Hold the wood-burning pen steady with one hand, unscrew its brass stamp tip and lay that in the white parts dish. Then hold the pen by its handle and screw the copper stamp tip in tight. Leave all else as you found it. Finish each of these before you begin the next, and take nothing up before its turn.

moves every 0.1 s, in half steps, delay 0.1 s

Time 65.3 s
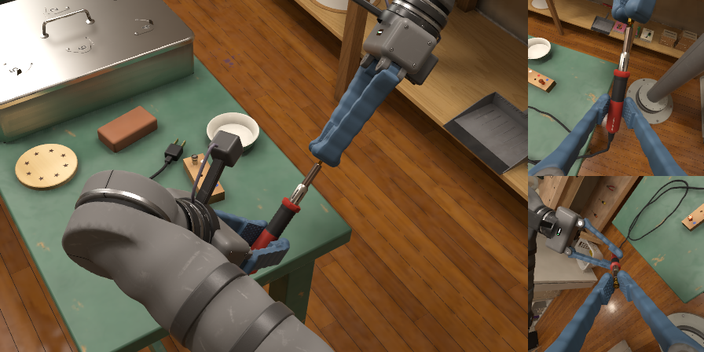C547 R520635384448569450486550585006e606585482 L506657370551571549568500427019e541621291

R501500501570406567510e500514503
R500500500548434545508e500510503
hold
L500500500500500500500
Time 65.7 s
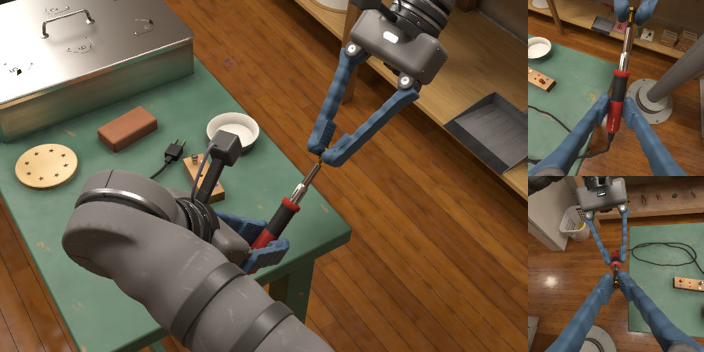C547 R520635384448569450428495569006e605587483 L506657370551571549569500427019e541621291

hold
R500500500500500500500
hold
hold
R500500500473534476500
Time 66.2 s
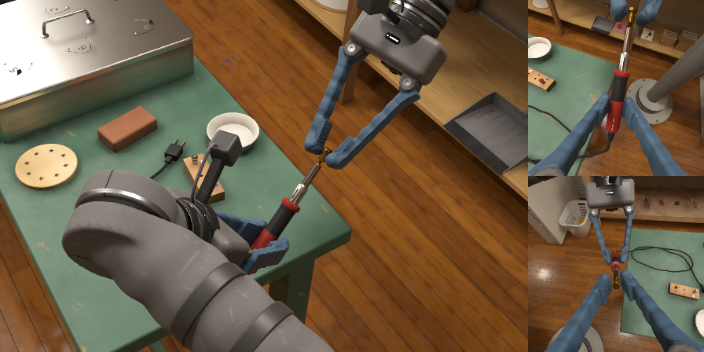C547 R520635384448570450427494568014e605587482 L506657370551571549569500427019e541621291

R500500500448568453500
R501500501429592435500
R501500501428598430500
R500500500426598429500e502478496
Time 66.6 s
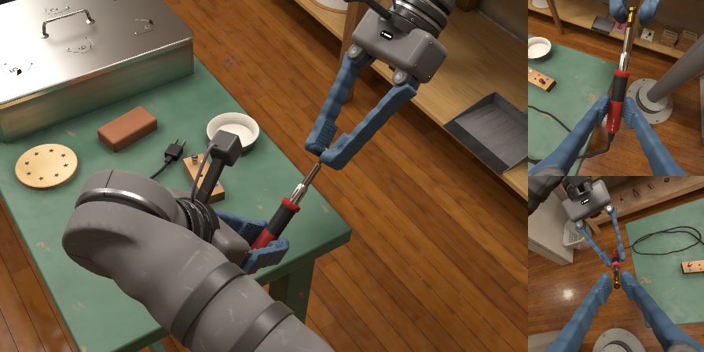C547 R520635384448569450463535586014e606586483 L506657370551571549569500427019e541621291

R500500500426598429500e502476496
R500500500424600429500e503478497
R500500500424600429500e503482497
R500500500425598427500e502482496
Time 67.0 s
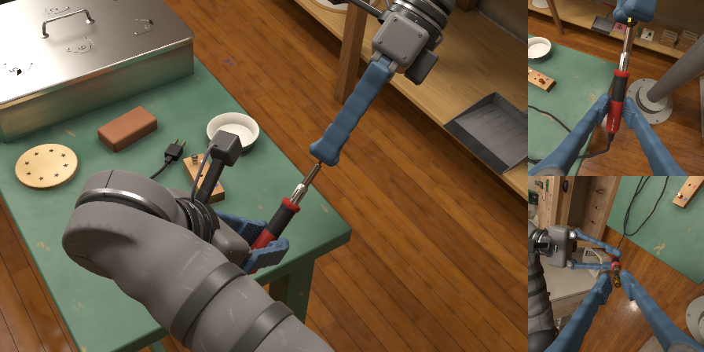C547 R520635384447569450537572559014e606582482 L506657370551571549569500427019e541621291

R500500500426598429500
R500500500426598429500
R500500500425598430500
R500500500424598429500e503478495
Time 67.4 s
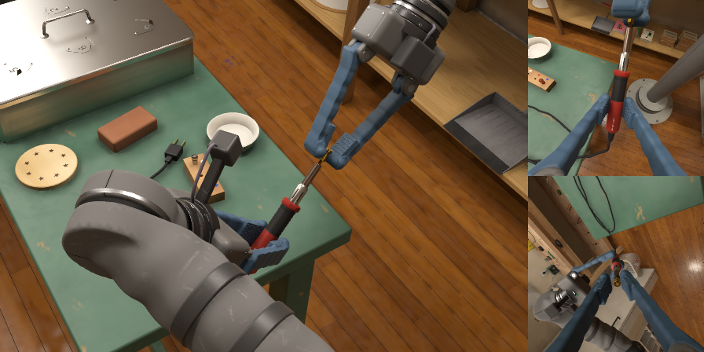C547 R520635384447569450583555488014e607579481 L506657370551571549569500427019e541621291

R501502501424598429500
R500500500425596427500
R501500499425596427500
R500500500425596427500
